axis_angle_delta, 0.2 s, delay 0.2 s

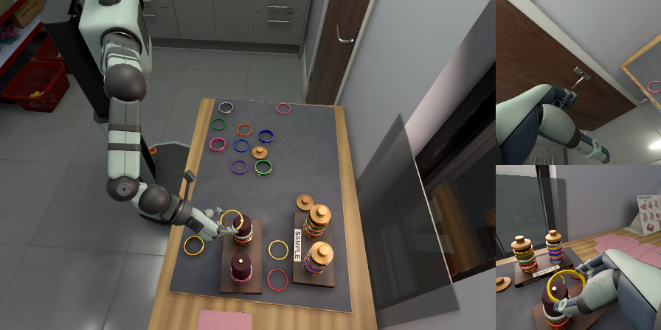R 320 -720 183, 68 27 -68, 38 -93 0, 37, tips 13 5 105, 13 71 108, 5 38 53, -9 36 47. L 498 9 432, 0 0 -100, -100 0 0, 81, tips 13 10 103, 18 -89 104, 3 -89 105, -11 -90 102. Base. Camera 312 -1023 893, 11 55 -83, 98 -18 1

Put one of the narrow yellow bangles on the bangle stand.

right position: 0.6 -8.5 -0.3; rotation: -0.02 -0.02 -1.00 13.6; gripper: 2.2; thumb: 0.0 0.6 0.0; index: 0.0 -0.1 -0.1; middle: 0.0 0.0 0.0; ring: 0.0 0.0 0.0
left position: 0.0 0.0 0.0; rotation: 0.70 -0.71 0.00 0.1
base: 0.0 0.0 0.0
